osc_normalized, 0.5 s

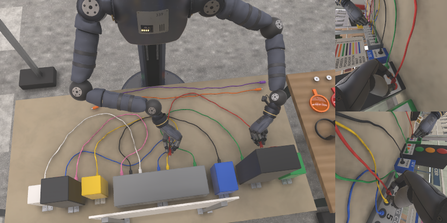R 560 29 69, 73 -22 -65, 19 98 -12, 1, tips 12 35 124, 17 57 126, 7 45 63, -10 43 56, -22 42 51. L 567 443 66, 75 19 -64, -16 98 11, 1, tips 11 -36 123, 16 -58 125, 6 -45 62, -10 -43 56, -22 -42 51. Base. Camera 867 -47 1274, -38 6 -92, 11 99 2

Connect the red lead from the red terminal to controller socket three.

[0.256, 0.136, -0.094, -0.030, 0.037, 0.251, 0.99, 0.004, -0.029, 0.017, -0.005, 0.030, 0.017, 0.000, 0.000, 0.000, 0.000, 0.000, 0.000, 0.000, 0.000, 0.000, 0.191, 0.006, -0.084, 0.040, 0.049, -0.176, 1.00, -0.007, 0.068, 0.037, -0.016, -0.069, 0.038, 0.000, 0.000, 0.000, 0.000, 0.000, 0.000, 0.000, 0.000, 0.000, 0.000, 0.000, 0.000]
